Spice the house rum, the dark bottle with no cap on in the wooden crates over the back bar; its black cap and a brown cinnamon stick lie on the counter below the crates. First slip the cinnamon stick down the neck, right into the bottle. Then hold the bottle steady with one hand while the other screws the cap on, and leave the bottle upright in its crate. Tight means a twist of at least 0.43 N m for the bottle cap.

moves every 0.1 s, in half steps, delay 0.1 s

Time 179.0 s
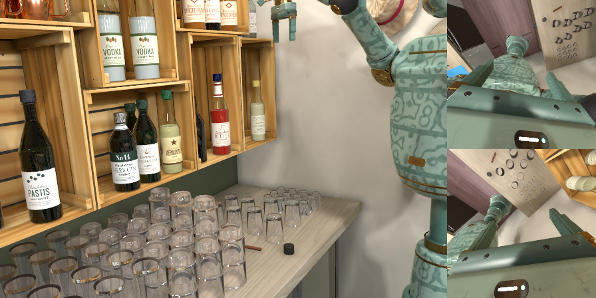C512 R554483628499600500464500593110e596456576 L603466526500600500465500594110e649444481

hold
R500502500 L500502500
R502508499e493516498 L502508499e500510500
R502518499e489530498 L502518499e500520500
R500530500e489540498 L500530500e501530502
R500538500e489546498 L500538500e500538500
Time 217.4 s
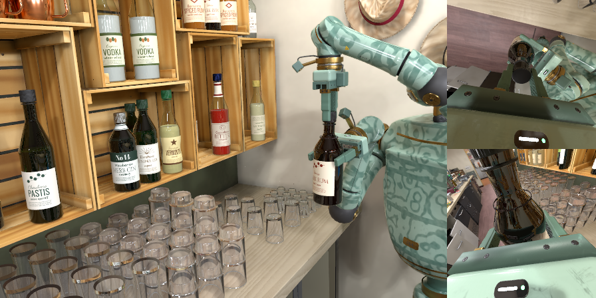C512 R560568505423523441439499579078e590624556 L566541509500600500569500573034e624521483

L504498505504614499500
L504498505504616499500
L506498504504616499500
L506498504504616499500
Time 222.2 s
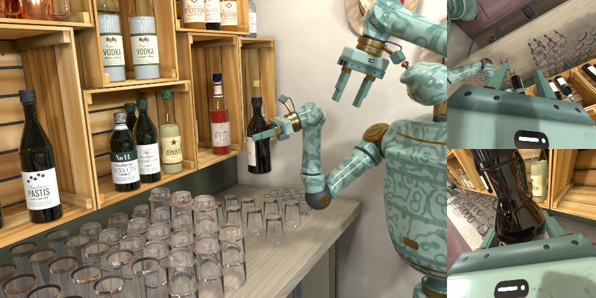C512 R514560570404524489489501599077e574619577 L573529498463592513410469469056e643515452

R431476597500520500500e475476527
R431474597500520500500e475470527
R431476595500520500500e475470527
R428478592500518500500e477466525
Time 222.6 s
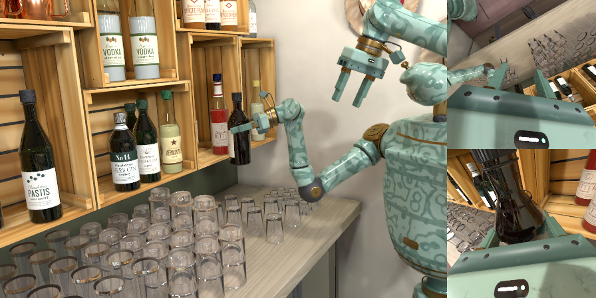C512 R498557590403524502502501600077e570614582 L573529498463592513410469469056e643515452

R423482583500514500500e478464522
R415486573501508502500e479460520
R409490562500504500500e479456520
R405492555e478448522
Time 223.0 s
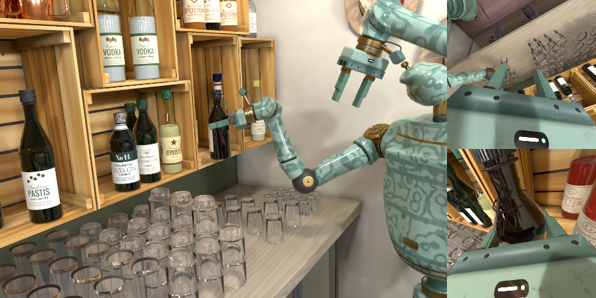C512 R480555607403523510511501599077e565607586 L573529498463592513410469469056e643515452

R412494547
R430496536e485450507
R455500524e493464492
R482506508
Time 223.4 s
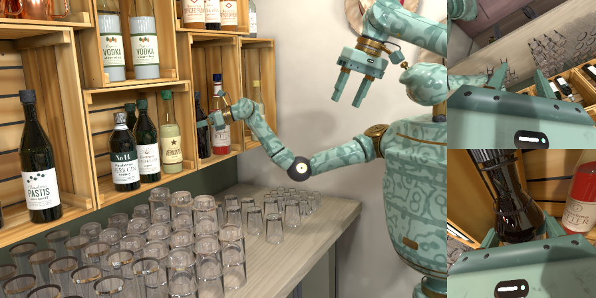C512 R462556616403523511511502599077e561596590 L573529498463592513410469469056e643515452

R498510501
R504510499
R504508501
R504502499
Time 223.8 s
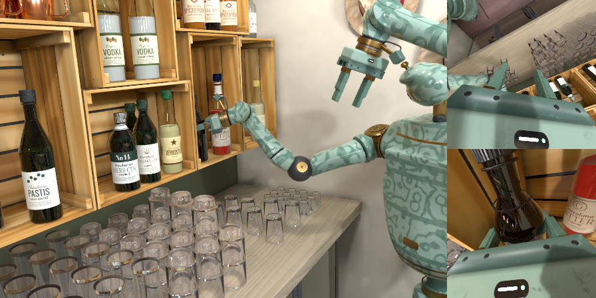C512 R460560617403523511512502599077e561596589 L573529498463592513410469469056e643515452

R504498499502500499500
hold
hold
hold
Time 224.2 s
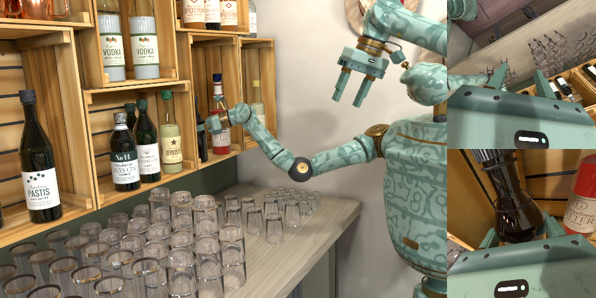C512 R460560617403523511511501599077e561597588 L573529498463592513410469469056e643515452

R504494501500500500500
hold
hold
hold
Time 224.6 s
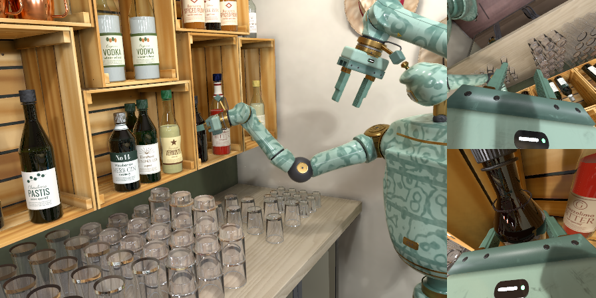C512 R460560617403523511511501599077e561597588 L573529498463592513410469469056e643515452

hold
hold
hold
hold
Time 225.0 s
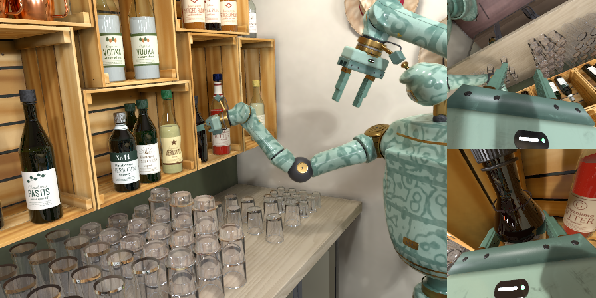C512 R460560617403523511511501599077e561597588 L573529498463592513410469469056e643515452

hold
R504496499500500500514
hold
R502502499
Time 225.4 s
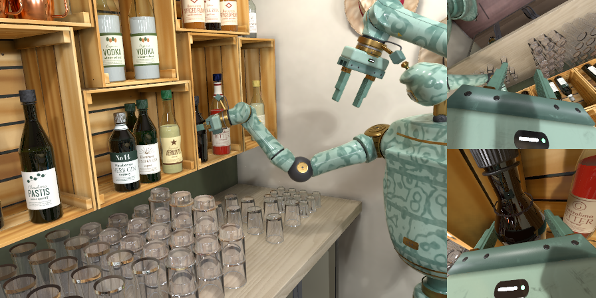C512 R460559617403522511512502599091e561597588 L573529498463592513410469469056e643515452

R500504500
R515504499
R542502494
R568498490
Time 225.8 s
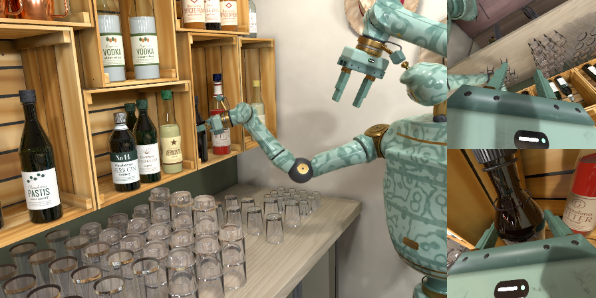C512 R462560617403523511512502599091e561597588 L573529498463592513410469469056e643515452

R583496489e517544494
R592494490e517544501
R598494490e516540503
R589492489e512530504
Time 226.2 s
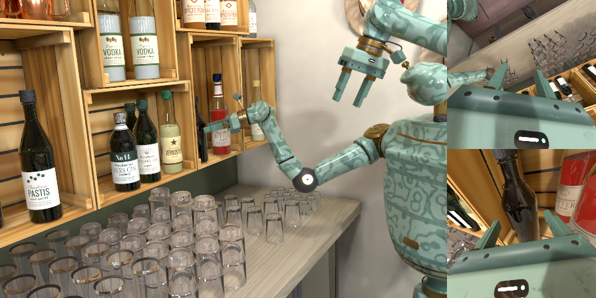C512 R480559615403522511512501599091e565606587 L573529498463592513410469469056e643515452

R571492491e509520508
R545494495
R520498497
hold
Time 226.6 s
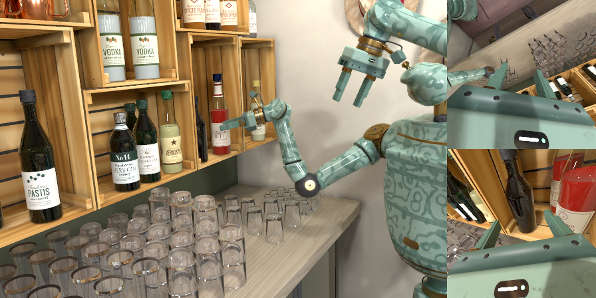C512 R492558613403522511511501599091e567611587 L574529498463592513410469469056e643515452

hold
hold
hold
hold
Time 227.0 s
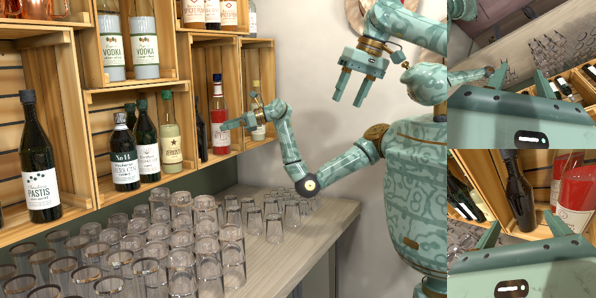C512 R492558613403523511511501599091e567612587 L574529498463592513410469469056e643515452

hold
hold
hold
hold
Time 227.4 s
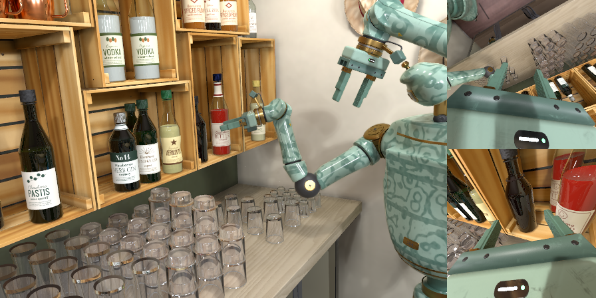C512 R492558613403523511511501599091e567612587 L573529498463592513410469469056e643515452

hold
hold
hold
hold
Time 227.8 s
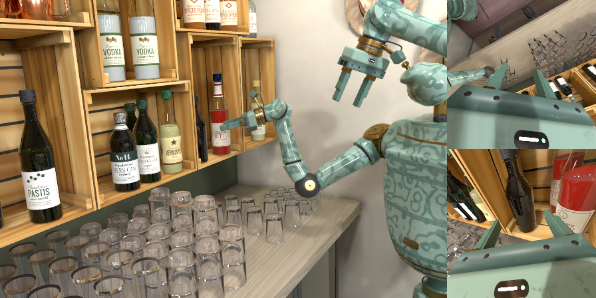C512 R492558613403523511511501599091e567612587 L573529498463592513410469469056e643515452

hold
hold
